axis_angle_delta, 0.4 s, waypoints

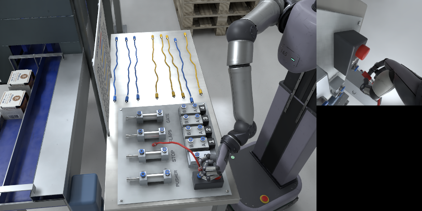R 576 175 89, 86 -35 -38, 38 93 -2, 3, tips 16 27 91, 16 48 91, 6 38 53, -8 36 47. Base. Camera 884 559 893, -29 -62 -73, -91 42 -1

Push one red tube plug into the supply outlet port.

position: 0.2 0.1 -0.2; rotation: -0.99 0.08 0.09 6.2; gripper: 0.0; thumb: 0.0 0.7 -0.3; index: 0.1 -0.6 -0.3; middle: 0.0 0.0 0.0; ring: 0.0 -0.1 0.1
base: 0.0 0.0 0.0
